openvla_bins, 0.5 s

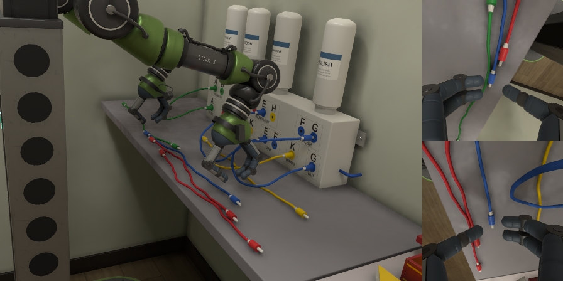R 49 88 918, 5 96 27, 89 -16 43, 26, tips 0 -22 129, 12 21 130, -12 21 131. L -189 -56 1259, -14 89 44, -74 20 -64, 27, tips 0 23 129, 12 -21 131, -12 -21 131. Base. Camera 436, 9 -94 -34

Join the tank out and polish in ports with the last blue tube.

127 153 136 125 126 138 42 128 132 126 128 125 127 128 125 127 124 150 141 126 146 135 41 128 125 127 128 131 127 128 130 128 128 128 128
